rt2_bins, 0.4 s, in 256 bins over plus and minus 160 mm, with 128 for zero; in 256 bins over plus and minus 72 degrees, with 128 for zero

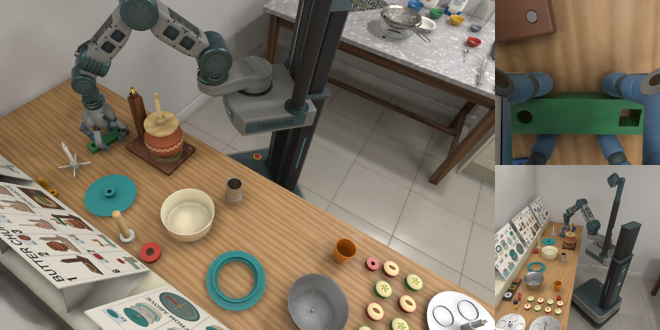R 623 45 18, 0 0 -100, 97 -22 0, 75, tips 0 -47 157, 46 0 157, 0 47 157, -47 0 157. Base. Camera 403 948 921, -22 -58 -79, -96 27 7

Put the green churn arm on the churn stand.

0 128 128 128 128 128 128 160 128 133 127 119 128 127 128 121 127 135 128 127 128 128 128
